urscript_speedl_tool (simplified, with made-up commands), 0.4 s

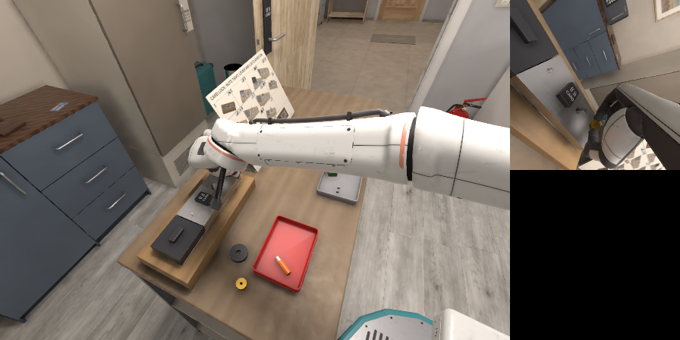R -128 493 498, 24 85 47, -90 0 44, 8, tips 25 45 154, 25 87 157, 9 61 93, -14 58 83, -30 58 75. Base. Camera 581, -5 70 71, 100 7 0

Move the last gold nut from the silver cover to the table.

speedl(in_tool([-0.016, -0.034, -0.033, -0.01, 0.07, -0.02]), a=5)
rq_move(255)
set_thumb([0.000, 0.000, 0.000])
set_index([0.000, 0.000, 0.000])
set_middle([0.000, 0.005, -0.005])
set_ring([-0.003, 0.005, -0.004])
set_little([-0.001, 0.003, -0.007])
set_base([0.000, 0.000, 0.000])
